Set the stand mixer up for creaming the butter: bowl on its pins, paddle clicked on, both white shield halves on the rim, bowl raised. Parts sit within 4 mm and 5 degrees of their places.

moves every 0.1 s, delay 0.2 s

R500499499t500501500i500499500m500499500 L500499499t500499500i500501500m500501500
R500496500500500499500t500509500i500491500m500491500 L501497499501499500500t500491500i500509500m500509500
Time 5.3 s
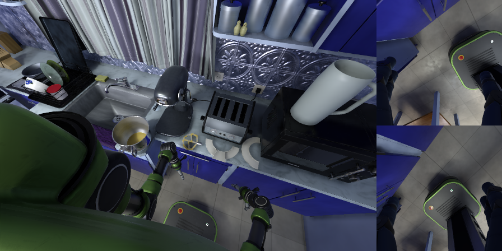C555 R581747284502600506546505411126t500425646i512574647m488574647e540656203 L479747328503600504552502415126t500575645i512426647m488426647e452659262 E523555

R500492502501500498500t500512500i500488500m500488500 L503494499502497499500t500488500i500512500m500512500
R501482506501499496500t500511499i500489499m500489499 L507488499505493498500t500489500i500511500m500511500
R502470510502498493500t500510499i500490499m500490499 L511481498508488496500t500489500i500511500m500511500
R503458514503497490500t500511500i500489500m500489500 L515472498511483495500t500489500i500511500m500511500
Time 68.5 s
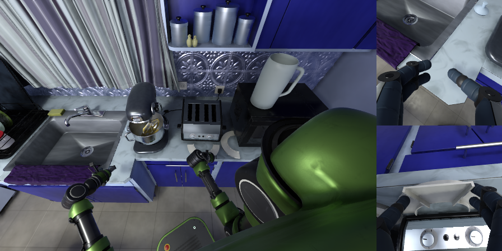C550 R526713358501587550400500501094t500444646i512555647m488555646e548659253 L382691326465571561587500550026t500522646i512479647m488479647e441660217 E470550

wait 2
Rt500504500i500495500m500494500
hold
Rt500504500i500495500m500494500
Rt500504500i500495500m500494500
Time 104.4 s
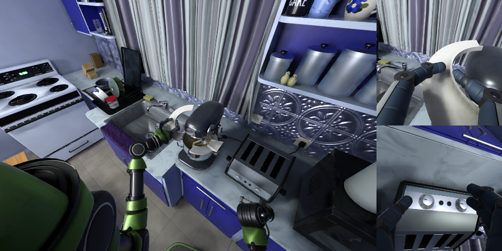C544 R580693306515585550404501528085t500448645i512551647m488551647e555659198 L474629391527506596596498473025t500528645i512501643m488470647e449662264 E519544

L496553534489514512500
L502553528491514510500
L505549523492513508500
L506539516494510507500
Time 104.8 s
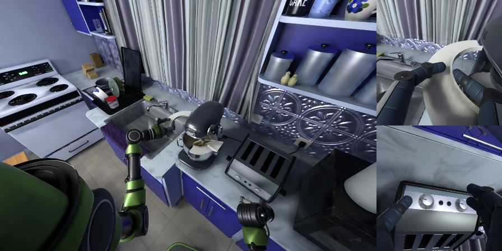C544 R580693306516585550404501528085t500448645i512551647m488551647e555659197 L469644404538523590591506460025t500528645i512501643m488470647e446659281 E519544

L505528510496507505500
L503516505
L502507501
hold
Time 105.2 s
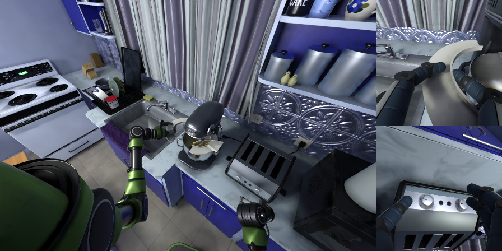C544 R580693306516585550404501528085t500448645i512551647m488551647e555659197 L471658411546532583585510448025t500528645i512501643m488470647e444656290 E519544

hold
hold
L500499499
hold
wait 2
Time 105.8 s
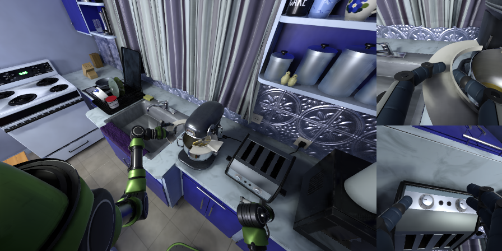C544 R580693306516585550404501528085t500448645i512551647m488551647e555659197 L471660412547534582584510447025t500528645i512501643m488470647e444656292 E519544

L499498498
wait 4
L505500499
L510502499
L519506498
